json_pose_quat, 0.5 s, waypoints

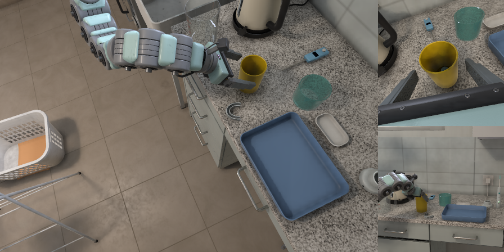R 584 362 95, 10 76 -64, 99 -14 -1, 102. Base. Camera 924 79 695, -38 8 -92, 41 91 -8
{"arm": {"position": [0.584, 0.362, 0.095], "rotation": [0.283, -0.684, -0.592, -0.317], "gripper": 0.102}, "base": [0.000, 0.000, 0.000]}

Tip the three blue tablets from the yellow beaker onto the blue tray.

{"arm": {"position": [0.590, 0.404, 0.060], "rotation": [0.279, -0.685, -0.591, -0.321], "gripper": 0.068}}
